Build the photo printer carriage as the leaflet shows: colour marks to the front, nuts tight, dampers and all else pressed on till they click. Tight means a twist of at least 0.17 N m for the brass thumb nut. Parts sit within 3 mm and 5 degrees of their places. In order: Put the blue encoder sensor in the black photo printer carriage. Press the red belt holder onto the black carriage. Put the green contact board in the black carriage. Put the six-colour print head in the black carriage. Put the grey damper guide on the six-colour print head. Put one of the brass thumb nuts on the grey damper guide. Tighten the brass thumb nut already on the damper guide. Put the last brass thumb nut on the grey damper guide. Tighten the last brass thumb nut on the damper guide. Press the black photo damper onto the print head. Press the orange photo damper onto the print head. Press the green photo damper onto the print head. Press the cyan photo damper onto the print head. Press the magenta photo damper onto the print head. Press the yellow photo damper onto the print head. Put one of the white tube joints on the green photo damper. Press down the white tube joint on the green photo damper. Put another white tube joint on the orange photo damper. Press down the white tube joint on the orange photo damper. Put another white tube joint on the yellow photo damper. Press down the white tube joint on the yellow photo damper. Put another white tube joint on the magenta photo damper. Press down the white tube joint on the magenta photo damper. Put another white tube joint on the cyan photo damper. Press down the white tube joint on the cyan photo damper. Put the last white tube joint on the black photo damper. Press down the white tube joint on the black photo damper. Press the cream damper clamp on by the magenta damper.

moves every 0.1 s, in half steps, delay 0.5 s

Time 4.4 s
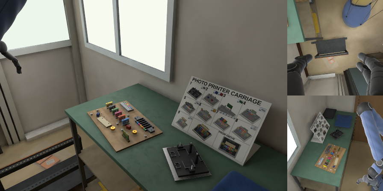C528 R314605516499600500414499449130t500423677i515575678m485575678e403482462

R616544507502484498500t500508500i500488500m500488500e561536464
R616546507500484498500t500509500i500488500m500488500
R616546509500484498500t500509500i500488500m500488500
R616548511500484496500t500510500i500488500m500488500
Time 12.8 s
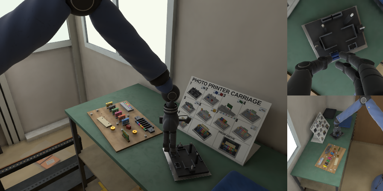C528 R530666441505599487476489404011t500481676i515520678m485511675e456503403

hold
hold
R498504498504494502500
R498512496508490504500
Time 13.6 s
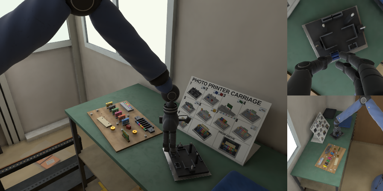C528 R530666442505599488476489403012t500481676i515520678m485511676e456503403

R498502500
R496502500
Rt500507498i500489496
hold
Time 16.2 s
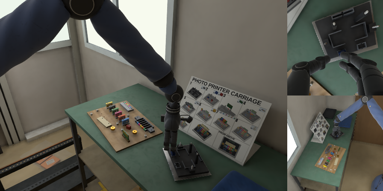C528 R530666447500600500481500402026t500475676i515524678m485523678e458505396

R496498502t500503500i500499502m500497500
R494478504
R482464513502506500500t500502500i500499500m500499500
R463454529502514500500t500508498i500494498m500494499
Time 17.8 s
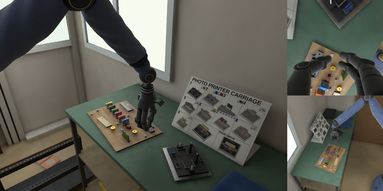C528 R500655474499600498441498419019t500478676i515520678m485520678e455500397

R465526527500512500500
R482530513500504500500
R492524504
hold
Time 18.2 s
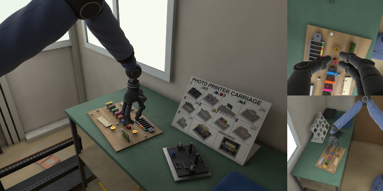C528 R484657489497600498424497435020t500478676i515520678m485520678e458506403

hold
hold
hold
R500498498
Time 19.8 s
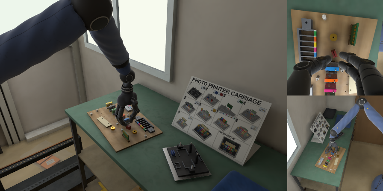C528 R476668495495600498417495445020t500478676i515521678m485521678e462514409

hold
Rt500503500i500495500m500495500
Rt500504500
Rt500504500i500495500m500495500
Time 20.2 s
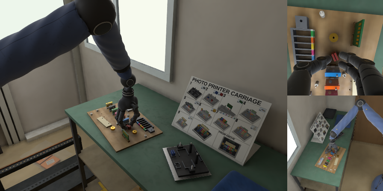C528 R477672496495600498416495446020t500478676i515521678m485521678e463517411

Rt500504501i500495500m500495500
Rt500504500
Rt500506498i500495498m500495498
Rt500512494i500489495m500490496
Rt500514493i500487494m500490495
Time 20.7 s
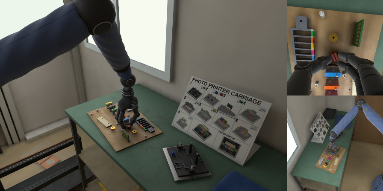C528 R477672496495600498416495446015t500480676i515517678m485517678e463517411

Rt500510495i500489495m500494497
Rt500509496i500487495m500498499
Rt500509497m500499500
R500494496i500486495
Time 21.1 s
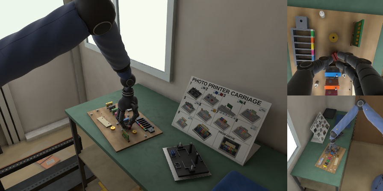C528 R477672495495600498416495446007t500484677i515514679m485512678e463517411

R504476492
R510458486500504500500
R525452467500512500500t500507497i500489496m500500501
R544456447500520500500t500506498i500490497m500501501
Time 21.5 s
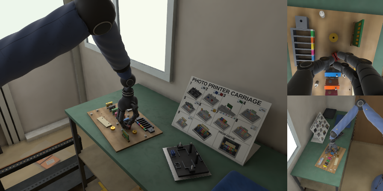C528 R477672496495600498416495446000t500487675i515514678m485504674e463517411

R560462428500528502500t500505498i500491497m500501501e504488446
R570468416498532502500t500504499m500502501e506494440
R577476410498534502500t500503499i500492497
R577480410498534502500t500502499i500493497m500503500
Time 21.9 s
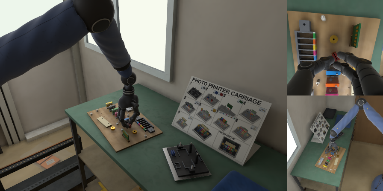C528 R478668494495600498415495447000t500487675i515514678m485505674e462515408

R579482408498534502500t500501500i500494498m500503501
R579488406498534500500t500501500i500495498m500503501
R579492408500534500500t500503499i500493498m500501501
R579494408500536500500i500494498
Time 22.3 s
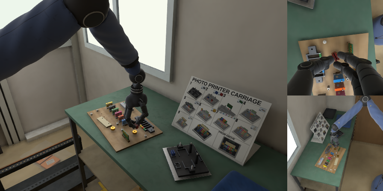C528 R490660479494600499407494465001t500487676i515515679m485506676e461509395

R575500410498534502500i500494498m500499500
R575504410498534502500e515532466
R568506418498530500500t500503499i500495498e517536468
R560510428500526500500m500501500e517536476
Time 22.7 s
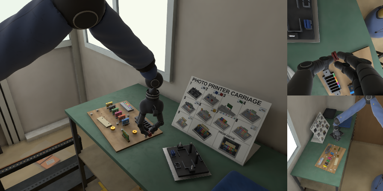C528 R507658459492600500401492490004t500485677i515514678m485509677e461508381

R548518441500522500500t500502499e516534488
R537524457498516498500e518538497
R521528477498508498500e518536507
R504530492t500504499
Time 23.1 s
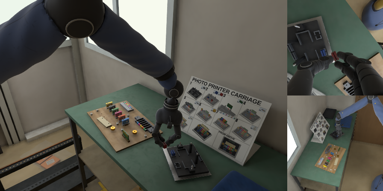C528 R525658439490599502402490517004t500485677i515514678m485509677e463511370

R498520498t500505498i500494498m500499500
hold
hold
Rt500504499
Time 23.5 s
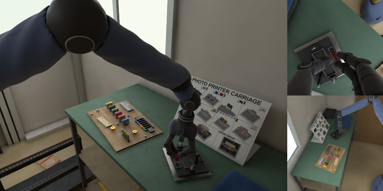C528 R536663425490599504406489533005t500484677i515513678m485509677e465518364

hold
Rt500503499i500494498
R496498504i500495498m500501500
Rt500502499
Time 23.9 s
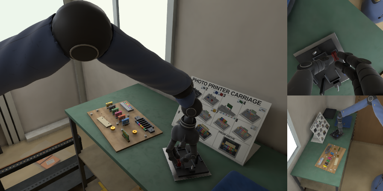C528 R537668424490599503406489534004t500485676i515513678m485509677e466521364

hold
hold
R496496502504498498500t500503499
R494498502506496496500t500504499i500494498m500499500
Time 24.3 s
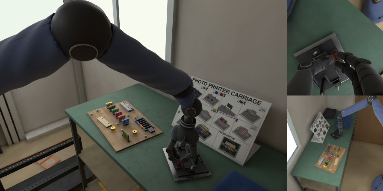C528 R537667424490599503406490534004t500485677i515514678m485509677e466520364

R494500498508496496500
R494500500508496496500
R496502500
R496504500502498498500t500503499i500495498m500501500
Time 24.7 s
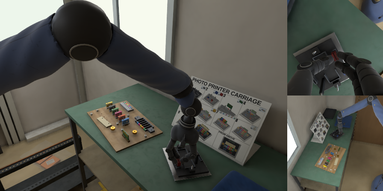C528 R537668425490599503406490534005t500484677i515513678m485509677e466520364

R496506502t500502499
R498506500i500496499m500502501
R498504502
R498504502t500503499i500496499m500500501
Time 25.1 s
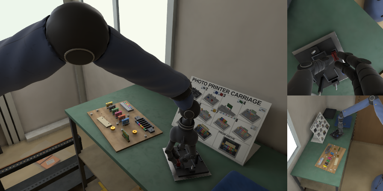C528 R536668425493599508405490530004t500485677i515513678m485509677e466521359

Ri500495498m500499500
hold
Rt500502499m500500499
Rt500501500i500496499
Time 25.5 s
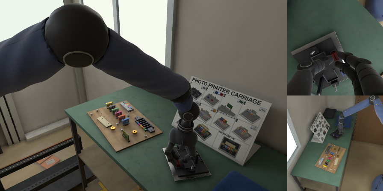C528 R536670424493599509405491529005t500484677i515513678m485510677e466522358

Ri500497499m500501500
Ri500499500m500500501
Rt500499500i500501500m500501501
Rt500498500i500502500m500502500
Rt500496500i500503500m500504500
R496498502t500494501i500504500m500505500
Rt500494501
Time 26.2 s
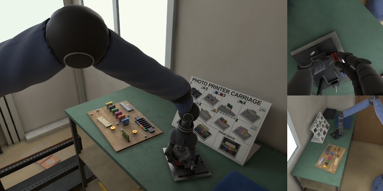C528 R536670424493599509405491529005t500485676i515514679m485510678e466522358

Rt500494501
R500494502t500493501
R500480502
R502466500498500498500t500493502
R514470500490500492500t500498501m500502500
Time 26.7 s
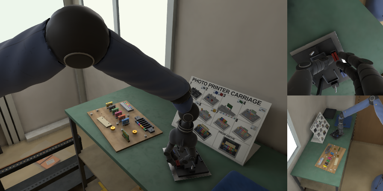C528 R536670425493599509405491529010t500484676i515518679m485514678e466522358

R526482505482500487500t500502500m500503500
R520498507486500492500t500504500i500499500
R508508502
R502514498i500496498
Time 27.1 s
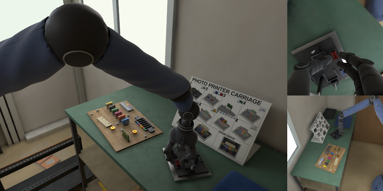C528 R537668425493599509405491529017t500478676i515519679m485515678e466521358

R500518498i500494498
R500516500i500493498
Ri500492499
Ri500491499
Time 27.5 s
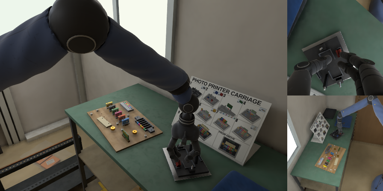C528 R541666425499600500405499530019t500479677i515523680m485518678e465517366

Ri500490499
R502506502500500496500
R504498502i500489499
R502488502i500488499
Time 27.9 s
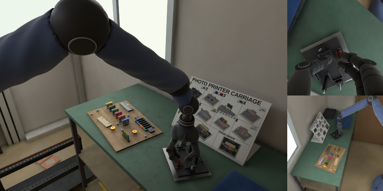C528 R540667425498600500405498530018t500480677i515523678m485518678e466519367

R502486502i500487499
R500488502i500486497
R500496500i500485496
R502504500i500485495
R502514500i500485495
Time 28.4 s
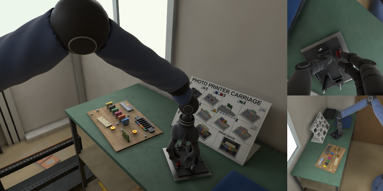C528 R540667425498600500405499530018t500480677i515523678m485518678e466518368

R504522500i500485494
R506520500i500485494
R506518500i500485495
Ri500484496
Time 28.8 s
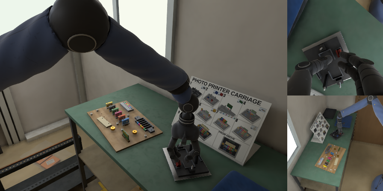C528 R540665425499600500404499530018t500480677i515522680m485518678e465517367

Ri500483496
R506510502i500482496
R506506502
R506502502i500481496
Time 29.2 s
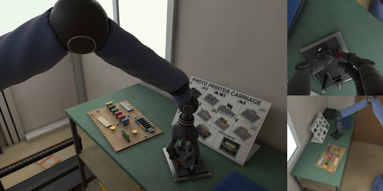C528 R540667425498600500405498530017t500480677i515521678m485518678e466519368

R504498502
R504494502i500479495
R504490502i500479494
R504484500i500479493
R504476500i500479492
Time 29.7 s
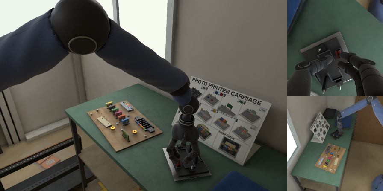C528 R540667425498600500405498530018t500480677i515522678m485518678e466519368

R504468500i500478491
R502476500
Ri500504501
R496496502i500515505
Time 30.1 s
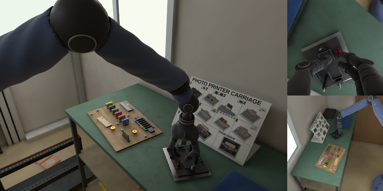C528 R540666425498600500404499530017t500480677i515521680m485518678e465518368

Ri500516505
R496496500500496500500t500497500i500512503m500503500
R492492498500478498500t500492500i500512501m500508500
R490488498502458494500
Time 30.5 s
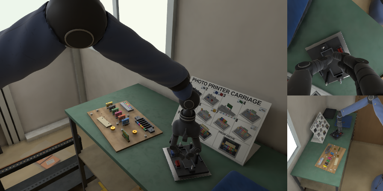C528 R541662425500600500405500530007t500480677i515501672m485518678e464515367

R488488498502444492500e492482506
R488490496502438492500
R488494496504436492500
R488496498506438494500
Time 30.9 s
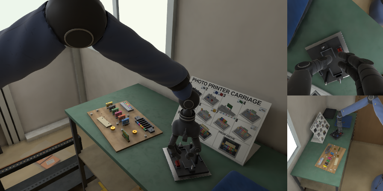C528 R541661425500600500404500527018t500479677i515519678m485520678e464514367

R488494496506438494500
R488494496508436494500
R488496496508436496500
R488498496508436496500
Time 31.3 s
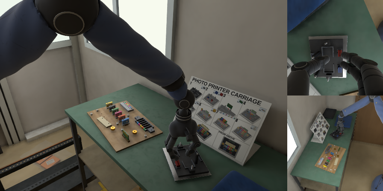C528 R539660424505600503401505484031t500472677i515526678m485526678e460508367

R490498496508438498500
R490498496510438498500
R490498496510436498500
R490500496508438500500e512516510
